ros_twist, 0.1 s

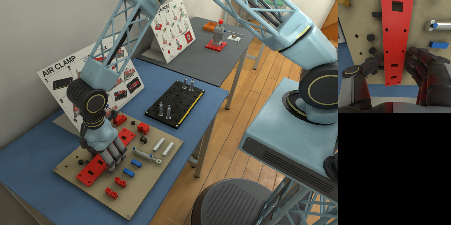R 551 442 885, 0 0 -100, -99 -15 1, 69, tips 0 -47 176, 30 45 178, 0 45 178, -30 45 178. Camera 109 683 1547, 42 -60 -68, -79 -61 5

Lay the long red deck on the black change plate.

twist: {linear: {x: 0.018, y: 0.001, z: 0.005}, angular: {x: 0.00, y: 0.00, z: 0.00}}
gripper: {position: 0.069}
thumb: {thumb_x: 0.000, thumb_y: 0.000, thumb_z: 0.000}
index: {index_x: 0.000, index_y: 0.000, index_z: 0.000}
middle: {middle_x: 0.000, middle_y: 0.000, middle_z: 0.000}
ring: {ring_x: 0.000, ring_y: 0.000, ring_z: 0.000}
